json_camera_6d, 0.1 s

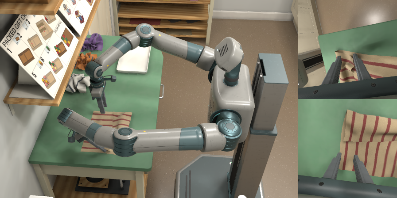R -241 48 1901, 9 73 68, -10 68 -72, 38. L -201 237 1739, 66 59 46, -74 44 51, 37. Base. Camera 2195, -2 -73 -69
{"right": {"position": [-0.241, 0.048, 1.901], "rotation": [0.991, 0.007, -0.134, -0.103, 0.684, -0.722], "gripper": 0.038}, "left": {"position": [-0.201, 0.237, 1.739], "rotation": [-0.099, 0.676, -0.730, -0.743, 0.437, 0.506], "gripper": 0.037}, "base": [0.000, 0.000, 0.000]}

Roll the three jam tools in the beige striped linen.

{"right": {"position": [-0.249, 0.049, 1.901], "rotation": [0.994, 0.038, -0.105, -0.103, 0.681, -0.725], "gripper": 0.038}, "left": {"position": [-0.216, 0.230, 1.733], "rotation": [-0.054, 0.660, -0.749, -0.800, 0.420, 0.428], "gripper": 0.037}, "base": [0.000, 0.000, 0.000]}
